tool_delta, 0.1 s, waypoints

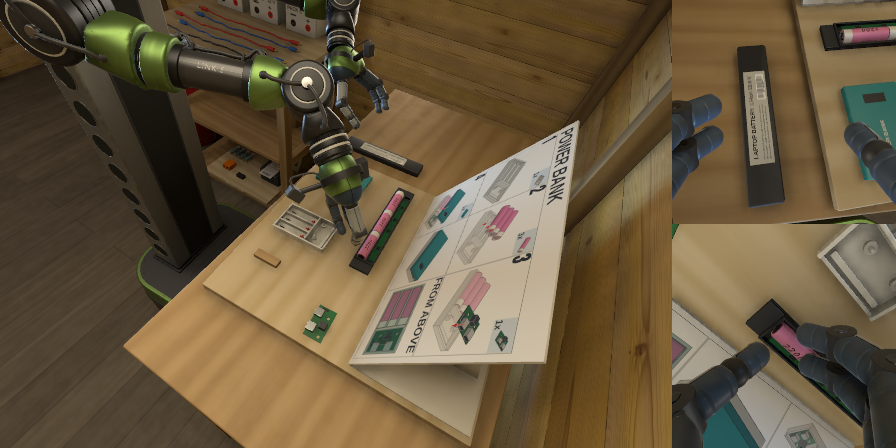R 65 464 365, 26 96 -13, -35 22 91, 18, tips 0 -18 146, 12 17 147, -12 17 147. L 111 435 690, 53 71 -46, -66 0 -76, 80, tips 0 49 145, 12 -48 146, -12 -48 147. Base. Camera 555, 6 77 63, 100 -8 0

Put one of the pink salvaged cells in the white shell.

R477501507484508457501t500500500i500501500m500501500 L500500500500500500501t500500500i500501500m500499500 B500501500
